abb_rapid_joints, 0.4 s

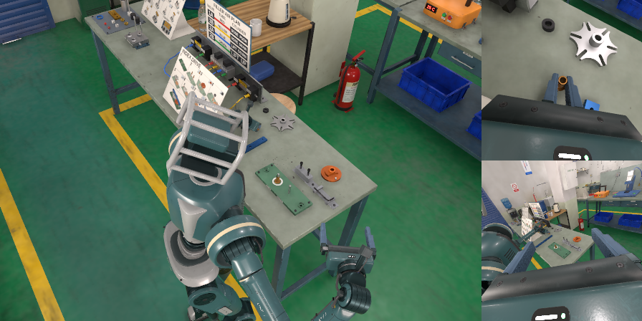R joints 17 62 48 110 -46 88 -21, 316 -352 495, 44 89 -13, 89 -45 -1, 110. L joints -6 41 18 95 -154 57 22, 467 571 33, 62 33 -71, 47 -88 0, 15. Torso joints 448. Base. Camera -195 -826 1467, 26 62 -74, 93 -37 1
T_ROB_R: MoveAbsJ [16.5,61.6,47.7,110.0,-46.1,88.5,-20.5], vmax, fine, tool0;
T_ROB_R: g_MoveTo 110.0;
T_ROB_L: MoveAbsJ [-5.8,41.3,17.6,95.3,-153.6,57.4,21.6], vmax, fine, tool0;
T_ROB_L: g_MoveTo 14.7;
Set_torso [448.3];
Set_base [0.0,0.0,0.0];

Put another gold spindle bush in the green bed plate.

T_ROB_L: MoveAbsJ [-10.7,43.4,17.5,108.0,-146.4,60.7,17.4], vmax, fine, tool0;
T_ROB_L: g_MoveTo 0.3;
